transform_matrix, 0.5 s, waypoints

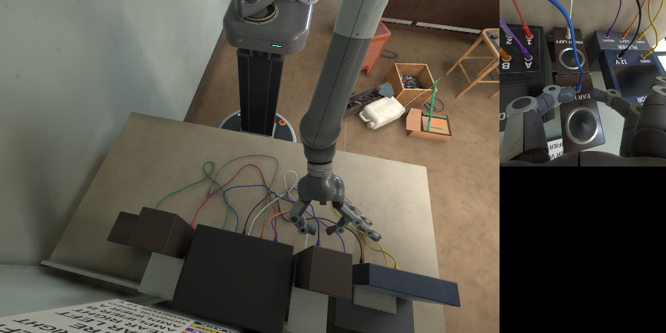R 728 320 228, 66 27 -70, -17 96 21, 23, tips 0 -24 158, 30 123 159, 0 22 160, -30 125 157. Base. Camera 876 158 863, -42 -10 -90, -22 98 0
matrix: -0.734 -0.172 0.658 0.728 0.014 0.963 0.268 0.320 -0.679 0.206 -0.704 0.228; gripper: 0.023; thumb: 0.000 -0.024 0.158; index: 0.030 0.123 0.159; middle: 0.000 0.022 0.160; ring: -0.030 0.125 0.157
base: 0.000 0.000 0.000

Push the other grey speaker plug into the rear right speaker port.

matrix: -0.755 -0.131 0.643 0.672 0.020 0.975 0.223 0.233 -0.656 0.182 -0.733 0.226; gripper: 0.022; thumb: 0.000 -0.023 0.158; index: 0.030 0.125 0.157; ring: -0.030 0.124 0.157
